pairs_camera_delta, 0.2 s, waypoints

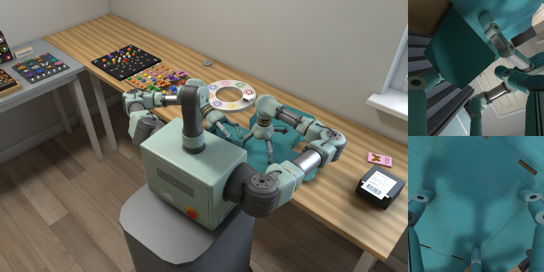R 243 58 1460, 3 75 66, -62 53 -57, 135, tips 0 -75 147, 66 38 146, -65 38 147. L 117 20 1398, 60 74 -30, 77 -45 44, 66, tips 0 40 147, 35 -24 147, -35 -20 147. Base. Camera 1032, -3 -75 -66

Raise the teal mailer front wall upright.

R: position x=+1 y=+9 z=+7 rotation rx=-0.1 ry=+0.0 rz=+0.1 grip=-2 thumb thumb_x=+0 thumb_y=+0 thumb_z=-1 index index_x=-2 index_y=-1 index_z=+1 middle middle_x=+0 middle_y=-1 middle_z=+0 | L: position x=+15 y=-24 z=+5 rotation rx=-3.7 ry=-1.8 rz=+2.2 grip=-2 index index_x=+0 index_y=+5 index_z=+0 middle middle_x=+0 middle_y=+0 middle_z=+0 | base forward=+0 left=+0 turn_left=+0.0
